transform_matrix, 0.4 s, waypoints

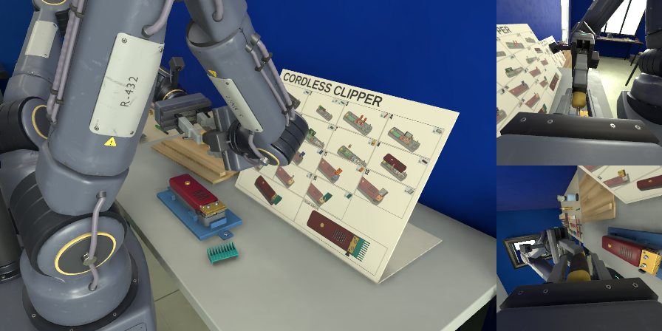R 356 -36 184, 1 95 -31, 0 -31 -95, 46. L 355 -16 183, 0 -96 -26, -100 0 0, 27. Base. Camera 17 -665 469, 50 74 -44, 82 -57 -3
right matrix: 1.000 -0.002 0.007 0.356 -0.007 -0.309 0.951 -0.036 0.001 -0.951 -0.309 0.184; gripper: 0.046
left matrix: 0.001 -1.000 0.004 0.355 -0.264 -0.004 -0.965 -0.016 0.965 0.000 -0.264 0.183; gripper: 0.027
base: 0.000 0.000 0.000

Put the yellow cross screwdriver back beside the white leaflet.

right matrix: 1.000 0.005 -0.002 0.354 0.004 -0.322 0.947 -0.126 0.004 -0.947 -0.322 0.211
left matrix: 0.001 -1.000 0.004 0.359 -0.264 -0.004 -0.965 -0.012 0.965 0.000 -0.264 0.183; gripper: 0.012
